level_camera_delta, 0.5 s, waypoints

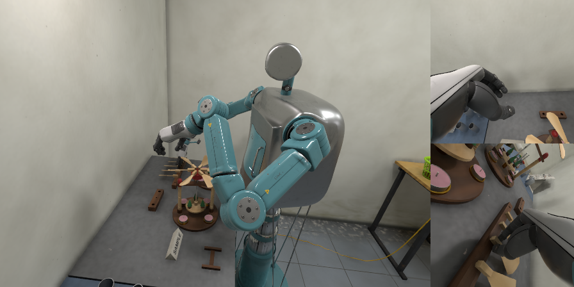R -169 744 1173, -24 97 1, -8 -1 -100, 1, tips 15 35 124, 16 57 127, 6 44 74. L -126 356 662, -16 88 44, 94 0 35, 31, tips 15 -23 125, 22 -69 125, 4 -70 125. Base. Camera 784, 3 44 90, 100 -7 0

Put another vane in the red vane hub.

R500482500500498499499t501511498i501492496m500500495 L500500500500500500501t500501500i500499500 B500500500
